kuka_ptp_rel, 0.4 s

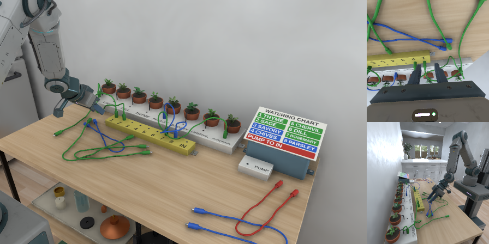R joints 1 38 28 118 -117 30 126, 610 167 95, 64 0 -77, 0 100 0, 34. Torso joints 427. Base. Camera -76 -588 625, 75 42 -51, 50 -86 4

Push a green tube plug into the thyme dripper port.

PTP_REL {A1 7.72, A2 4.13, A3 12.80, A4 -10.46, A5 46.96, A6 6.93, A7 -47.79}
GRIP(38.3)
